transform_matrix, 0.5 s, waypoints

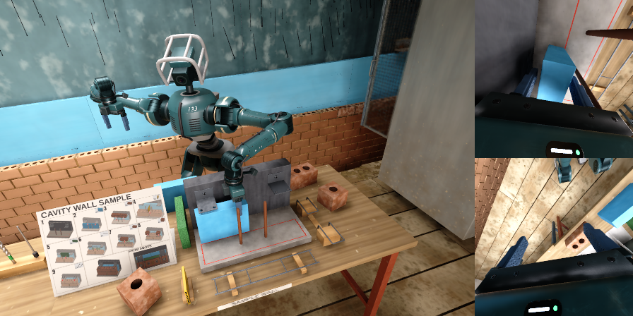R 301 -267 1100, 1 1 -100, 0 100 1, 110. L 448 408 894, 0 0 -100, 79 62 0, 62. Base. Camera 1122 742 1555, -78 -36 -51, -38 92 -7
right matrix: -1.000 0.000 0.009 0.301 0.000 1.000 0.007 -0.267 -0.009 0.007 -1.000 1.100; gripper: 0.110
left matrix: -0.618 0.786 -0.001 0.448 0.786 0.618 0.003 0.408 0.003 0.001 -1.000 0.894; gripper: 0.062
base: 0.000 0.000 0.000

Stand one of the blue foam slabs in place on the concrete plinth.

left matrix: -0.618 0.786 -0.001 0.447 0.786 0.618 0.003 0.409 0.003 0.001 -1.000 0.944
